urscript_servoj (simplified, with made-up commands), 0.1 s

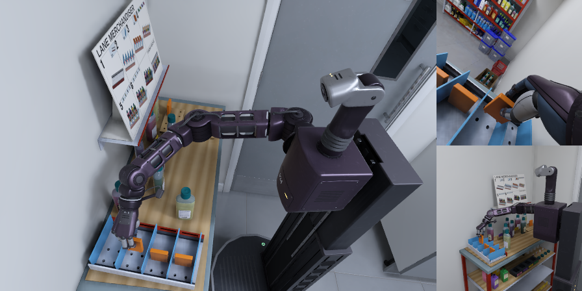R joints 80 14 -92 62 113 -47 -41, 573 79 138, -3 13 -99, 24 96 12, 7, tips 12 28 105, 20 48 105, 6 48 105, -9 36 47, -18 35 43. Torso joints 745. Base. Camera 447 432 954, -15 -66 -73, -99 10 12
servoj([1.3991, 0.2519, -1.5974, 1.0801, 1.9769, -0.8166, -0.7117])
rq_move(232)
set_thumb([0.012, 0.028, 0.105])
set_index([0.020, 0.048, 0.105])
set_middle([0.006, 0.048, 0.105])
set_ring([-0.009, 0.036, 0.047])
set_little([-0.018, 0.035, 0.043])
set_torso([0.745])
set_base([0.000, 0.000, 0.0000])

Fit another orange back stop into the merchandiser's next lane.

servoj([1.3610, 0.2411, -1.5883, 1.0462, 1.9710, -0.8084, -0.7490])
rq_move(255)
set_thumb([0.012, 0.040, 0.101])
set_index([0.019, 0.044, 0.104])
set_middle([0.005, 0.040, 0.101])
set_ring([-0.009, 0.035, 0.047])
set_base([0.000, 0.000, 0.0003])
